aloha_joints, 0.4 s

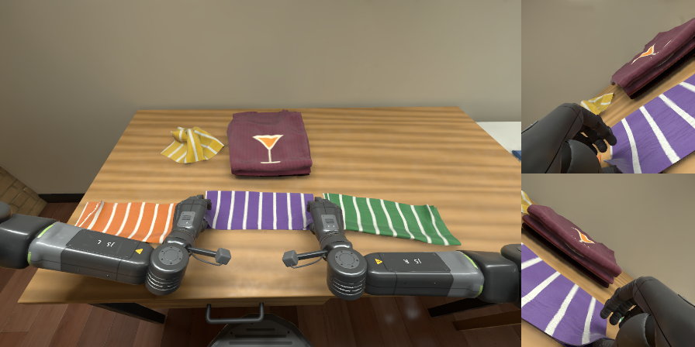R joints 50 49 -95 131 -24 -85 97, 423 -147 828, 48 0 -88, 88 -2 48, 24, tips 15 28 124, 21 67 126, 3 67 126, -13 66 122, -28 70 110. L joints 72 48 -119 131 -19 -85 111, 430 158 830, 48 -1 -88, -88 2 -48, 23, tips 15 -28 124, 22 -66 126, 3 -66 125, -13 -66 122, -28 -69 110. Torso joints 286. Base. Head 0 46. Camera 120 0 1374, 65 0 -76, 0 -100 0
[1.258, 0.837, -2.079, 2.292, -0.333, -1.491, 1.939, 0.24, 0.015, -0.028, 0.124, 0.022, -0.066, 0.126, 0.003, -0.066, 0.125, -0.013, -0.066, 0.122, -0.028, -0.069, 0.110, 0.868, 0.853, -1.660, 2.293, -0.412, -1.485, 1.688, 0.25, 0.015, 0.028, 0.124, 0.021, 0.067, 0.126, 0.003, 0.067, 0.126, -0.013, 0.066, 0.122, -0.028, 0.070, 0.110, 0.286, 0.000, 0.000, 0.000, 0.000, 0.799]

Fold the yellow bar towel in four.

[1.260, 0.843, -2.075, 2.316, -0.330, -1.506, 1.928, 0.34, 0.015, -0.023, 0.124, 0.021, -0.071, 0.125, 0.004, -0.071, 0.125, -0.012, -0.071, 0.122, -0.028, -0.072, 0.109, 0.868, 0.856, -1.655, 2.316, -0.407, -1.501, 1.677, 0.34, 0.015, 0.023, 0.124, 0.021, 0.071, 0.125, 0.004, 0.071, 0.125, -0.012, 0.071, 0.122, -0.027, 0.073, 0.109, 0.286, 0.000, 0.000, 0.000, 0.000, 0.799]
